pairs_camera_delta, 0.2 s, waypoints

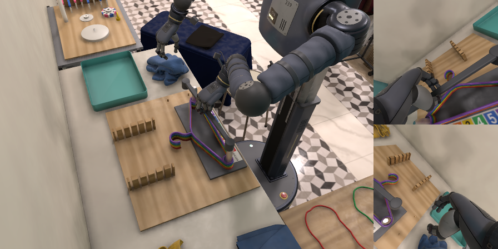R -71 -306 1306, 11 57 81, -83 51 -24, 38, tips 15 20 124, 24 73 125, 6 73 125, -10 40 66, -21 40 59. L 76 -63 1205, 0 64 77, 89 -35 29, 13, tips 14 -33 123, 23 -61 125, 6 -61 125, -10 -43 56, -22 -42 51. Base. Camera 1111, 0 -64 -77

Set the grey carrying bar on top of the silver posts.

R: position x=+0 y=+0 z=+0 thumb thumb_x=+0 thumb_y=+0 thumb_z=+0 index index_x=+0 index_y=+0 index_z=+0 middle middle_x=+0 middle_y=+0 middle_z=+0 ring ring_x=+0 ring_y=+0 ring_z=+0 little little_x=-1 little_y=+0 little_z=-1 | L: position x=+22 y=-14 z=+21 rotation rx=+0.6 ry=+2.8 rz=+3.4 grip=-13 thumb thumb_x=+1 thumb_y=-16 thumb_z=-6 index index_x=-1 index_y=+6 index_z=-2 middle middle_x=-1 middle_y=+9 middle_z=-4 ring ring_x=+0 ring_y=+1 ring_z=+0 little little_x=+0 little_y=+0 little_z=+0 | base forward=+0 left=+0 turn_left=+0.0
